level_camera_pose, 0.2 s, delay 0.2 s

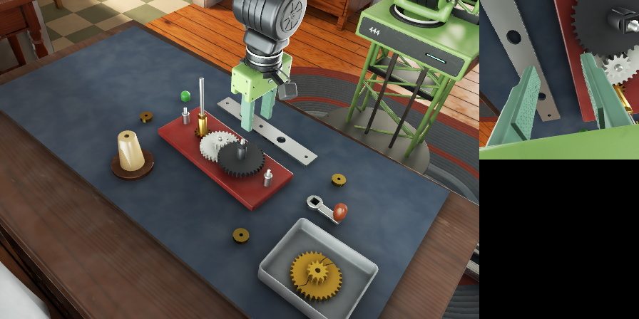R 60 519 598, 0 100 0, -71 -1 -71, 46. Camera 606, 4 73 69, 100 -5 0
R515630400500600500429499429046

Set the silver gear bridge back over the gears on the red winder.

R521639412500600500429500429046
